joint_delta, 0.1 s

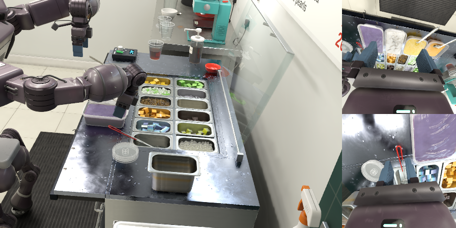R joints 105 51 -73 70 -76 103 -136, 750 -179 113, -32 0 -95, 1 100 -1, 30. L joints 120 57 -66 115 109 -97 87, 554 57 262, 0 0 -100, 0 100 0, 94. Torso joints 144. Camera 892 -1424 880, 4 85 -52, 100 1 10

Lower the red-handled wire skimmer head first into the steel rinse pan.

R519539516573484481539500 L501500500500500500500500
